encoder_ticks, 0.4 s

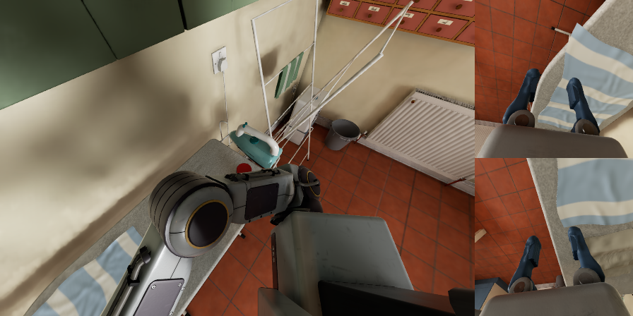R joints 132 -18 60 80 52 -47 -46, 350 72 1002, 0 0 -100, 85 -52 0, 40. L joints 132 6 -13 71 -11 -60 -125, 496 309 1002, 0 0 -100, 85 -52 0, 40. Torso joints 709. Base. Head -86 57. Camera 165 -70 1499, 4 -54 -84, -100 -7 0
3555,1846,2729,2955,2635,1514,1529,40,3545,2116,1904,2861,1923,1370,628,40,709,0,0,2048,1070,2699

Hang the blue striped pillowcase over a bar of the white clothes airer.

3555,1845,2730,2956,2636,1514,1530,40,3547,2116,1904,2866,1923,1373,628,40,709,27,-3,2002,1070,2699
